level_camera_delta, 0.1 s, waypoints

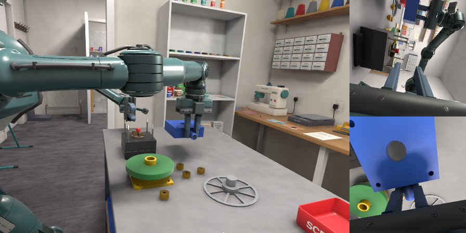R 69 215 692, -1 100 -1, 94 1 34, 21. L -160 196 870, 34 -1 -94, 1 -100 1, 30. Base. Camera 323, 1 22 97, 100 -6 0

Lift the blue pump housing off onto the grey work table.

R525570501501500499479 L499500500500501500500 B500500500
